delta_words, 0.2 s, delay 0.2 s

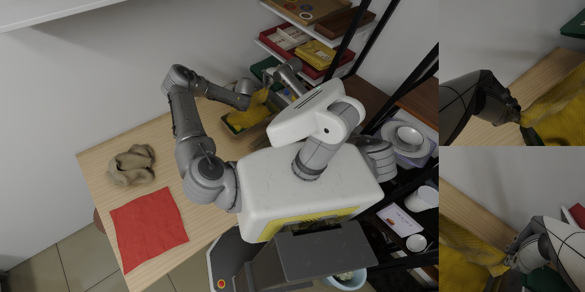R 285 901 1031, -2 100 4, -55 -5 83, 0, tips 17 43 135, 26 53 135, 7 52 136, -11 51 131. L 83 900 902, -2 100 4, 49 5 -87, 0, tips 17 -42 136, 25 -54 136, 7 -54 137, -11 -51 131. Base. Camera 1087, 1 83 56, 100 -2 0

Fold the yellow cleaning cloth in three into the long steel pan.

R right 9 down 18 near 15 tipaway 0 open 1t502519493i497490496m499493497r500500500 L right 9 down 18 near 16 tipaway 0t503480492i497512495m500508496 B500500500
